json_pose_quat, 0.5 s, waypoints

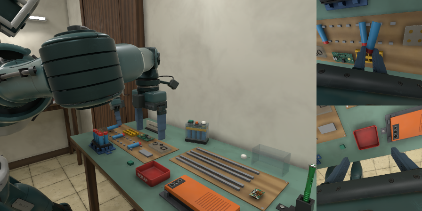R 357 -337 158, 0 0 -100, 0 -100 0, 99. L 460 77 64, 0 -28 -96, 30 92 -26, 16. Base. Camera 47 -775 347, 61 77 -21, 78 -62 -3
{"right": {"position": [0.357, -0.337, 0.158], "rotation": [0.002, -1.000, 0.000, -0.002], "gripper": 0.099}, "left": {"position": [0.460, 0.077, 0.064], "rotation": [0.024, 0.152, 0.978, -0.138], "gripper": 0.016}, "base": [0.000, 0.000, 0.000]}

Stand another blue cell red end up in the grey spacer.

{"left": {"position": [0.434, 0.065, 0.079], "rotation": [0.105, 0.346, 0.875, -0.322], "gripper": 0.009}}
